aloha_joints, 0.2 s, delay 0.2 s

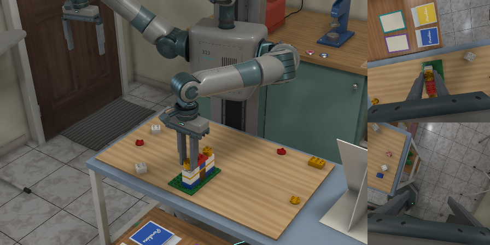R joints -5 126 31 105 -48 100 -149, 421 -432 270, 0 0 -100, 0 -100 0, 128. L joints 112 15 -107 57 -66 93 25, 746 127 105, 0 0 -100, -26 -97 0, 30. Torso joints 531. Base. Camera 1887 648 1009, -78 -36 -52, -41 91 -3
[1.959, 0.259, -1.867, 0.996, -1.157, 1.621, 0.431, 0.24, -0.091, 2.199, 0.547, 1.825, -0.845, 1.753, -2.609, 1.00, 0.531, 0.000, 0.000, 0.000]

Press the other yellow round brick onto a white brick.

[1.953, 0.264, -1.868, 1.016, -1.160, 1.609, 0.444, 0.16, -0.091, 2.199, 0.547, 1.826, -0.845, 1.753, -2.609, 1.00, 0.531, 0.000, 0.000, 0.000]
